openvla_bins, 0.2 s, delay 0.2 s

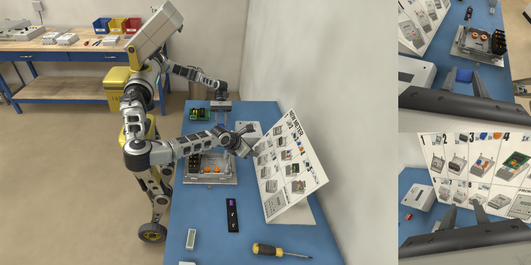R 220 75 970, 71 30 64, 40 58 -71, 38. L 114 -43 1226, 0 99 -17, -100 0 1, 35. Base. Camera 1737, 0 -77 -64

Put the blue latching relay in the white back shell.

128 128 128 128 128 128 88 118 149 103 128 130 129 57 128 128 128
